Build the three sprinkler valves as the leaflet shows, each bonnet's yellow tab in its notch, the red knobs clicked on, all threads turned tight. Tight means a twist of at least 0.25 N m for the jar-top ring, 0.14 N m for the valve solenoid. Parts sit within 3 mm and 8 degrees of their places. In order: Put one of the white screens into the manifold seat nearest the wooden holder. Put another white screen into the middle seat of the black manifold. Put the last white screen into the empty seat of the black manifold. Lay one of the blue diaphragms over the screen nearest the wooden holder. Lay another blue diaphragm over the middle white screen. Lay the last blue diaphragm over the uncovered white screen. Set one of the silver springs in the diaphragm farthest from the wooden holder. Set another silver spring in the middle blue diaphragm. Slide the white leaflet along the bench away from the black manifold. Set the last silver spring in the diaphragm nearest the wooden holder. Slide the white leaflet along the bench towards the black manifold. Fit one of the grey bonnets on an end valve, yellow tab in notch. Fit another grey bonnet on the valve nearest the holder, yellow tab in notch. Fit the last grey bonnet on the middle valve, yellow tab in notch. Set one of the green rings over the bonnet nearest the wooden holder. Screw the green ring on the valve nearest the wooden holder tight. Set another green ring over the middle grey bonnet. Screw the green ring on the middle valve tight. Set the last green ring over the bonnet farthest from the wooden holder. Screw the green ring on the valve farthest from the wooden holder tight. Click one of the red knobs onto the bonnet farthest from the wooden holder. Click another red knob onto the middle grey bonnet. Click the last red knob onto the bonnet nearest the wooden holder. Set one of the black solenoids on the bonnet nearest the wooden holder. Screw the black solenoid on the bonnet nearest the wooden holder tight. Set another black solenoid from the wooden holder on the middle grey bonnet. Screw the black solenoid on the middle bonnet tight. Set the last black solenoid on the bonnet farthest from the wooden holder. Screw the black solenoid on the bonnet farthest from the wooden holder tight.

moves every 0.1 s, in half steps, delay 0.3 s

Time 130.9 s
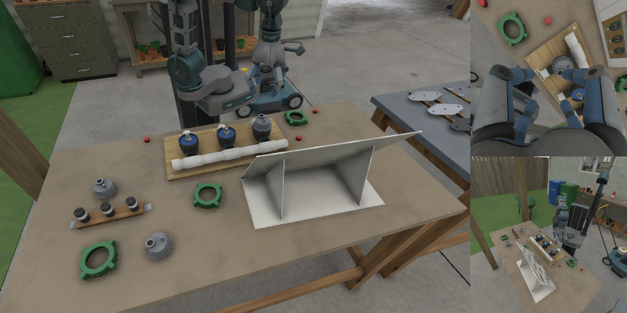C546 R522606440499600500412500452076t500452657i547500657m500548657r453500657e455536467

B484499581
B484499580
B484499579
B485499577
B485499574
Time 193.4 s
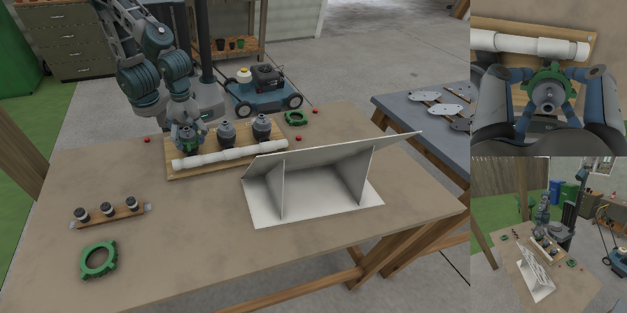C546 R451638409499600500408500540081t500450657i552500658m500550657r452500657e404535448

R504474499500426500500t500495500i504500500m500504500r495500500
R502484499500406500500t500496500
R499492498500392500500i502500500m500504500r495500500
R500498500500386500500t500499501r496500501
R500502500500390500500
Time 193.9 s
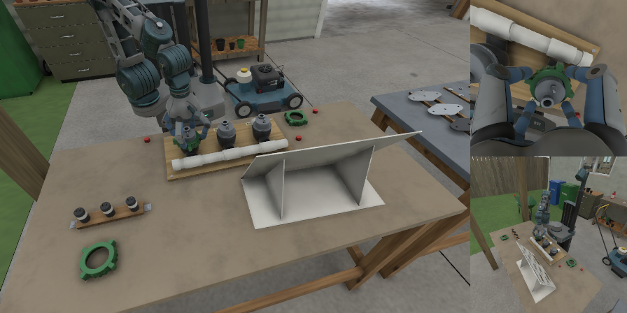C546 R452635409500600499400500508087t500446657i555500658m500552657r449500657e402536449

R500508500500398500500
R500520500501418502500
R500528500500440500500
R500520500500468500500
R498506501500490500500
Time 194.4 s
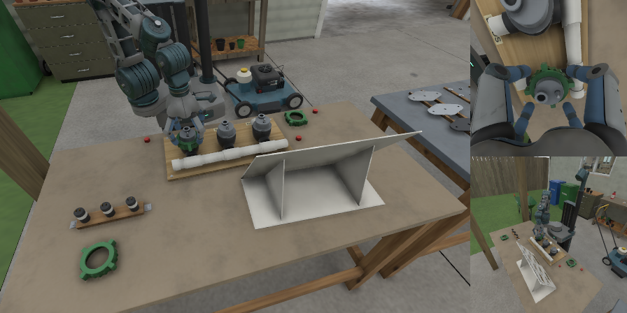C546 R452634408501600500440500420093t500444657i556500658m500556657r444500658e402536449

hold
R500500500
Rt500506500i494500500m500494500r506500500
R500500500500502500500t500501500i498500500m500498500r502500500
Rt500505499i491500499m500491499r509500499
R500500500500504500500t500508499i486500498m500485498r515500498
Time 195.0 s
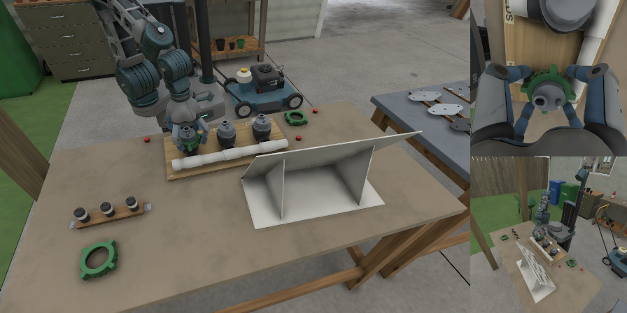C546 R452638409500600500465500406093t500444657i556500658m500556657r444500658e404535447

R500500500500508500500t500512498i482500496m500480496r520500496
R501500502500516500500
R501500502500522500500i485500497
R501500502500524500500m500481496
R501500502500524500500
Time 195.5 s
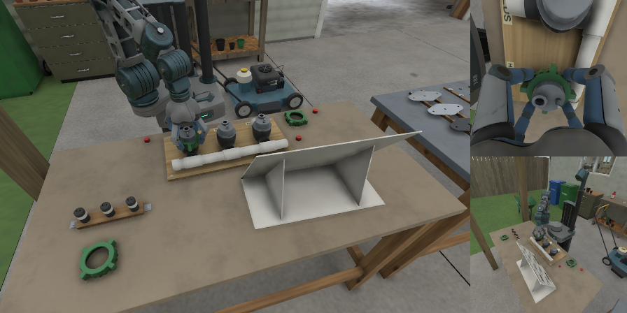C546 R452638408500600500462500408082t500451657i549500657m500552657r448500658e404535447

R501500502500524500500
R501500502500524500500
R501500502500524500500
R501500502500522500500
R501498502500514500500
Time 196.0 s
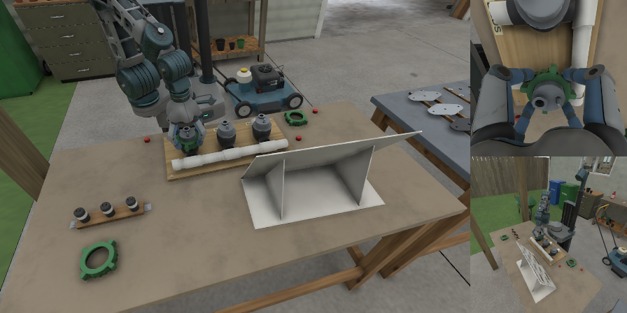C546 R452638408500600500443500418081t500452657i548500657m500552657r448500657e404535447

hold
hold
Rt500505499i489500498m500486498r514500498
R501496502500496500500t500502500i496500500m500495500r505500500
R501486502500480500500t500499500i501500500m500501500r499500500
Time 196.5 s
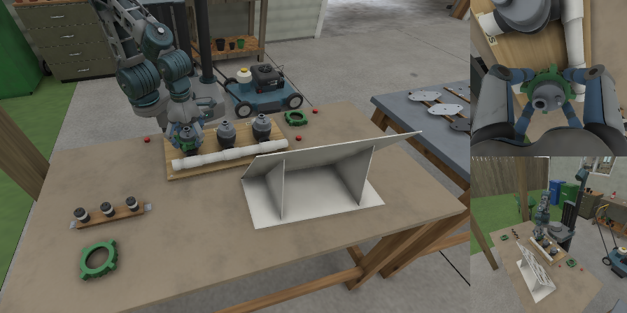C546 R452638408500600500431500428081t500452657i548500657m500552657r448500657e404535448

R501476502500460500500t500497500i503500500m500503500r497500500
R501476502500436500500t500495500i505500500m500505500r495500500
R500484500500416500500t500494500i507500500m500503500r496500500
R502492499500404500500t500495501
R500498500500400500500
R500502500501402502500
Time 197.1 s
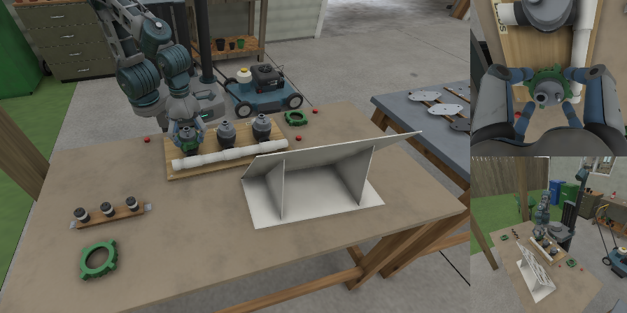C546 R452635409500600500455500411087t500449657i551500657m500555657r446500658e402536449

R500508500501408502500
R500520500500426500500
R498528501500448500500
R500520500500472500500
hold
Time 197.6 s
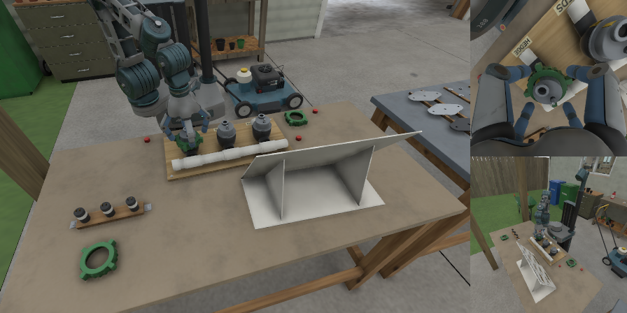C546 R452634408500600501541500409093t500444658i556500657m500556658r444500658e403536449

hold
hold
Rt500511500i489500500m500489500r511500500
R500500500500502500500t500503500i495500500m500495500r505500500
R500500500500506500500t500506499i489500499m500489499r511500499
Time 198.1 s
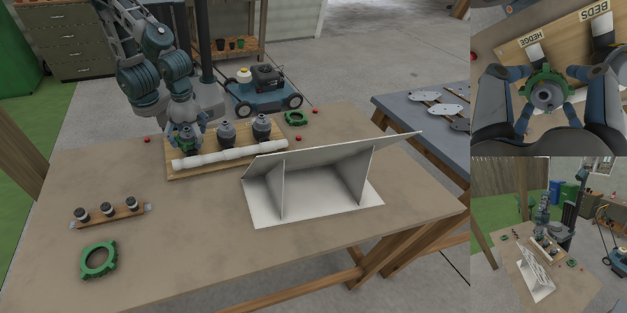C546 R452638408500600501563500422093t500444658i556500657m500556658r443500658e405535447

R500500500500508500500t500509498i486500497m500486497r518500496
R500500500500514500500t500511498i485500497m500485497r520500496
R500500500500522500500t500510498i487500497
R501500502500524500500m500486497
R501500502500524500500
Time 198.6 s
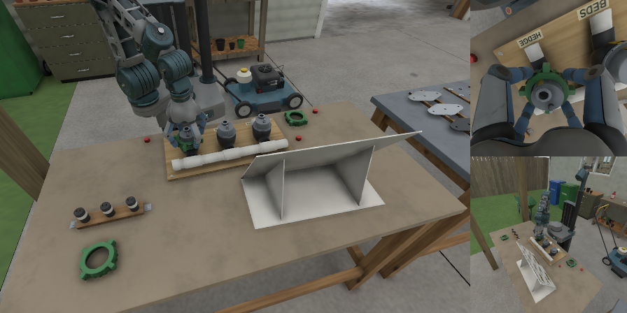C546 R452638408500600501560500420082t500449657i548500657m500550657r446500658e405535447

R501500502500524500500
R501500502500524500500
R501500502500524500500
R501498502500522500500
R499498503500512500500
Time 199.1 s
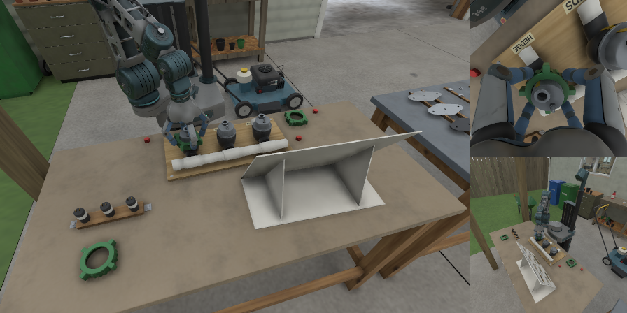C546 R452638408500600500541500409081t500449657i547500657m500549657r447500658e405535447

R499500503500504500500
hold
hold
R501498502t500504499i494500499m500493499r510500499
R501496502500494500500t500500501i501500500m500500501r501500500
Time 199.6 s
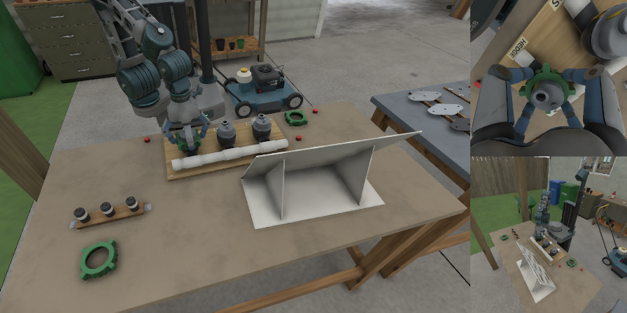C546 R452638408500600500527500404081t500449657i547500657m500549657r447500658e405535447

R499486503500478500500t500498500i502500500m500502500r498500500
R499476503500460500500t500496500i504500500m500504500r496500500
R500476500500436500500i504500500m500504500r496500500
R502484499500418500500t500497500i506500500m500505500r499500500
R502492499500406500500i505500501
R500498500501400502500
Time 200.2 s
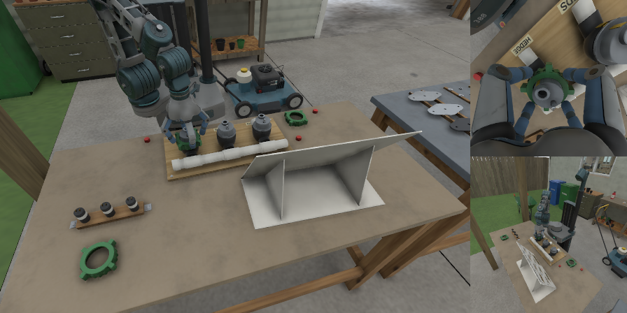C546 R452636409500600500542500409086t500447657i549500657m500552658r445500658e403536449

R500504500501400502500
R500508500500408500500t500499500i501500500
R498518501500426500500
R498528501500446500500
R502522499500472500500
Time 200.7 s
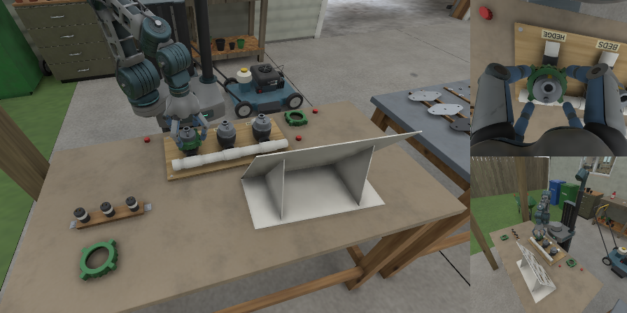C546 R452634408500600501596500473093t500444657i556500658m500556658r443500658e403536449

hold
hold
hold
Rt500511500i489500500m500489500r511500500
R500500500500502500500t500503500i495500500m500495500r505500500
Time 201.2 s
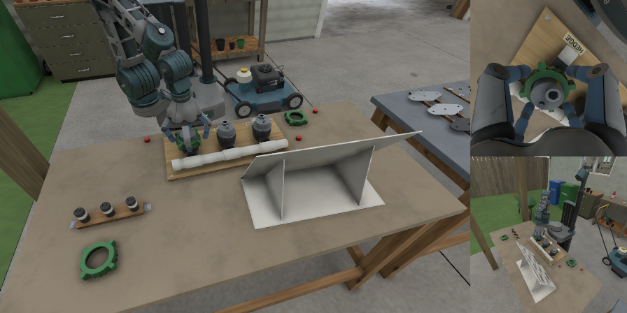C546 R452638408500600501599500515094t500443657i556500657m500556658r443500658e405535447

R500500500500506500500t500507499i489500498m500489498r511500498
R501500502500508500500t500510498i485500497m500486497r515500497
R501500502500514500500t500512498i484500497m500485497r516500497
R501498502500520500500m500487497r516500497
R501498502500524500500
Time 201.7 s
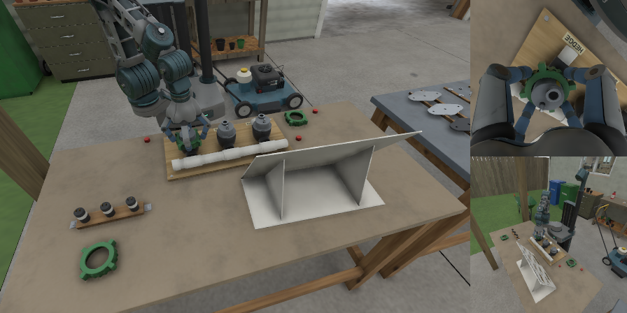C546 R452638408499600501599500512083t500447657i550500657m500549657r449500658e405535447

R501498502500524500500i486500497
R501498502500524500500
R501498502500524500500
R501498502500524500500
R501498502500524500500
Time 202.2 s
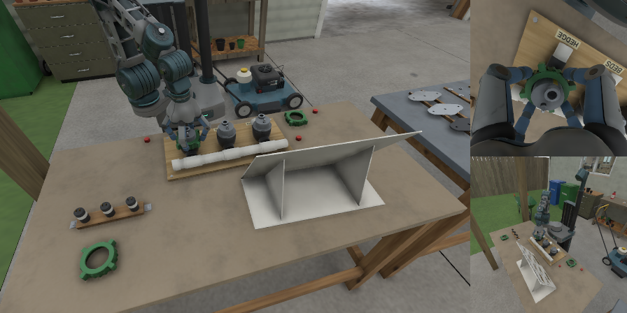C546 R452638408500600501600501493081t500447657i549500657m500548657r449500657e405535447

hold
hold
hold
Rt500506499i493500499m500494499r508500499
R501494502500496500500t500499500i501500500m500499500r501500500
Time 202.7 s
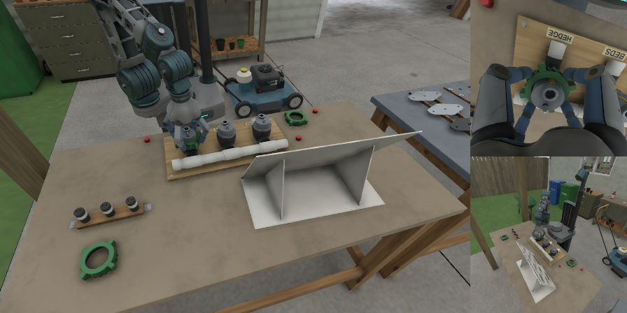C546 R452638408500600501597501475081t500447657i549500657m500548657r449500657e405535447

R501484502500480500500t500498500i502500500m500502500r498500500
R501476502499460498500t500496500i504500500m500504500r496500500
R501478502499436498500i504500500
R500484500500416500500t500499500i505500500m500507500r496500500
R502492499500404500500r498500500
R500498500500400500500
R498502501498402501500
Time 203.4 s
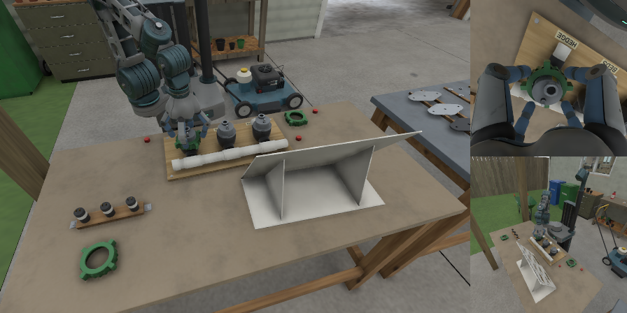C546 R452635409500600500600500504088t500444657i553500657m500551657r446500658e403536449

R500508500498408501500
R500520500500424500500
R500528500500446500500
R500520500500472500500
hold
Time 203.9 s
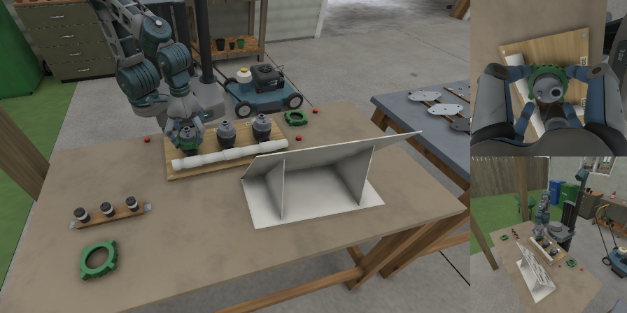C546 R452634408500600500559500581093t500444657i556500657m500556657r444500658e403536449

hold
hold
Rt500511500i490500500m500489500r511500499
R500500500500502500500t500504500i494500500m500494500r506500499
R500500500500506500500t500507499i488500498m500489498r511500498
R501500502500508500500t500511498i482500497m500485497r514500497
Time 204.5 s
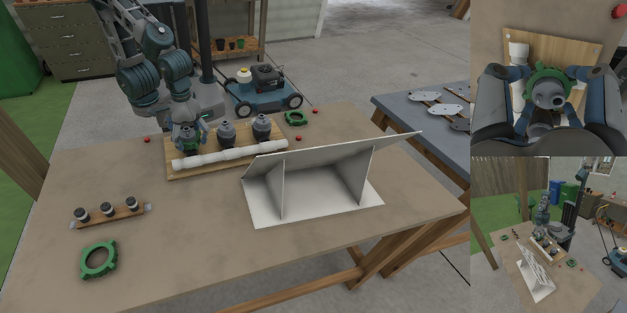C546 R452638409500600500536500593093t500444657i556500657m500556657r444500658e405535447

R500500500500514500500t500512498i481500496r515500497
R500500500500520500500
R501500502500524500500r513500498
R501500502500524500500
R501500502500524500500
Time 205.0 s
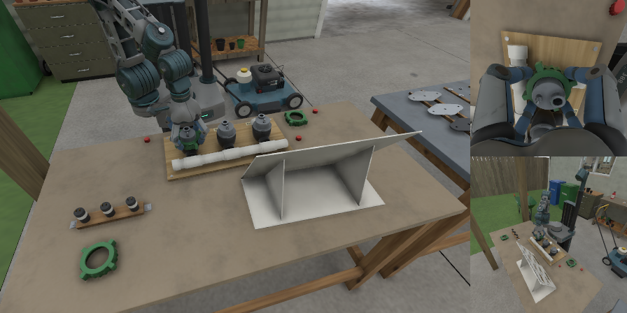C546 R452638408500600500543500591081t500448657i552500657m500548657r452500657e404535447

R501500502500524500500
R501500502500524500500
R501500502500524500500
hold
hold
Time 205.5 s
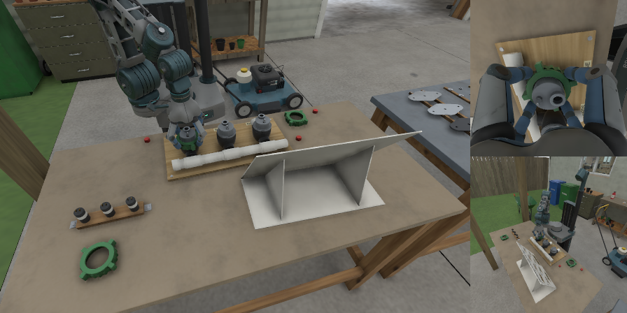C546 R452638408500600500561500579081t500448657i552500657m500548657r452500657e405535447

R501500502500502500500
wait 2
R501498502t500508499i487499498m500491499r510499498
R501496502501496502500t500503500i495500500m500497500r503500500
R501486502500478500500t500499500i501500500m500501500r499500500
R501476502500456500500t500497500i503500500m500503500r497500500
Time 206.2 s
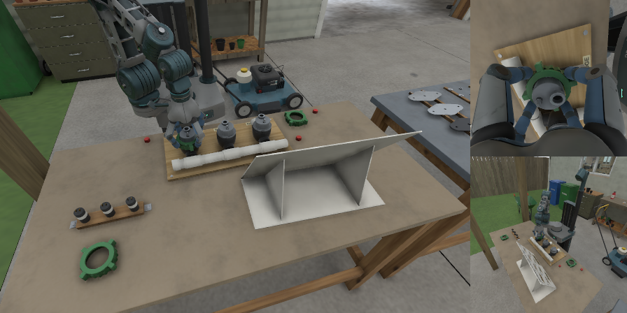C546 R452638408500600500570500572081t500448657i552500657m500548657r452500657e405535447

R499476503500430500500t500496500i504500500m500505500r496500500
R500486500501408502500t500497500m500507500r493500500
R502492499500392500500
R500498500500386500500
R498502501500390500500
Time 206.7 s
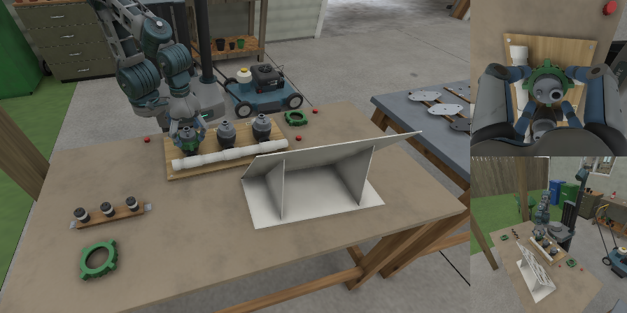C546 R452634409500600500535500594088t500444657i555500657m500551657r449500657e403536449

R500508500500398500500
R500518500500418500500
R500518500500454500500
R500510500500484500500
hold
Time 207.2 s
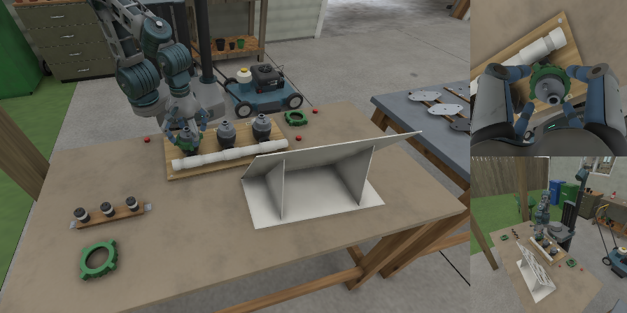C546 R452635409500600500441500581093t500444657i556500657m500555657r444500657e402536449

hold
Rt500506500i494500500m500495500r506500500
R500500500500504500500t500511500i490500500r510500500
R500500500500506500500t500505500i495500500r505500500
R500500500500508500500t500505500i501500500m500496500r505500500
R500500500500514500500t500499500m500496501r503500500
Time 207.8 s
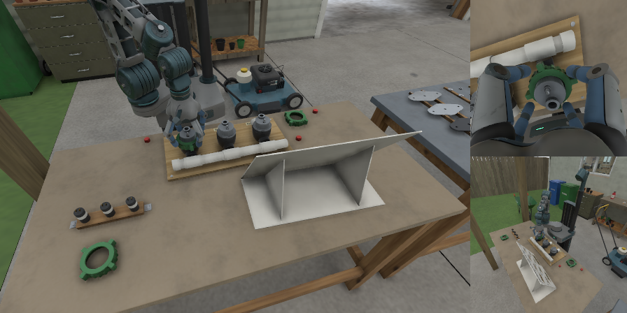C546 R452637409500600500431500572091t500445657i555500657m500555657r445500657e404535448

R500500500500522500500m500496501
R501500502500524500500m500495500
R503500501500524500500t500502500i497500500m500497500r503500500
R503500501500518500500t500508499i489500498m500491498r510500498
R500500500500500500500t500512498i482500497m500483496r518500496
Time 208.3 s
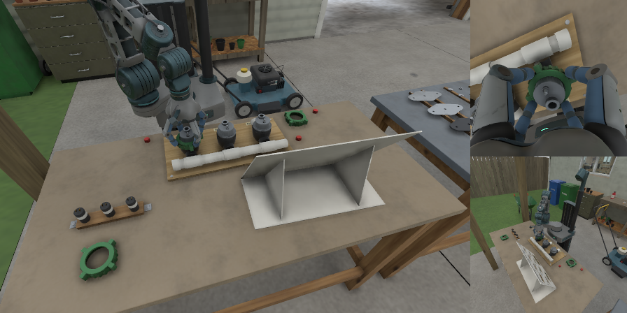C546 R452637408500600500439500579081t500450657i554500658m500550658r452500657e404535448

R501500502500494500500t500513497i482500496m500480495r521500495
R501500502t500513497i485500497
hold
hold
Rt500511497i486500497m499484496r518500495
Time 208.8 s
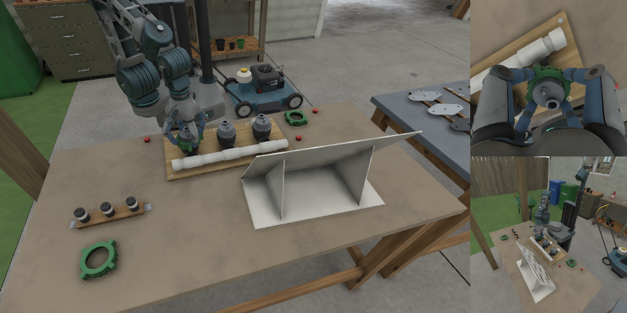C546 R452637408499600500446500584077t500452657i549500657m500548657r454500657e404535448

R501498502t500505499i494500499m500493499r508500499
R501496502t500499500i501500500m500501500r499500500
R501494502t500497500i503500500m500503500r497500500
R501484502t500496500i504500500m500504500r496500500
R501470497t500487500i513500500m500513500r486500500
R491454479500508500500i511500500m500513500
R481442460500518500500m500509500
R467448436500528500500i503500500e502496496
